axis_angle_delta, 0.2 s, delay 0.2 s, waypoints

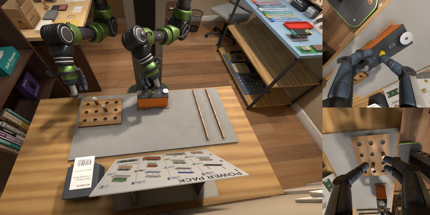R 449 -321 164, 0 0 -100, -100 -1 0, 32, tips 0 -25 146, 12 24 147, -12 24 146. L 429 -12 140, 0 0 -100, 71 71 0, 17, tips 0 18 145, 12 -17 147, -12 -16 146. Base. Camera 904 -34 688, -54 9 -84, 12 99 3

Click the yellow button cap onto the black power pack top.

right position: 0.0 0.0 0.0; gripper: 3.3; thumb: 0.0 0.0 0.0; index: 0.0 0.1 -0.1; middle: 0.0 0.1 0.0
left position: -0.1 -0.1 -0.9; rotation: -0.57 0.38 -0.73 0.5; gripper: 1.7; thumb: 0.0 0.0 0.0; index: 0.0 0.0 0.0; middle: 0.0 0.0 0.0
base: 0.0 0.0 0.0
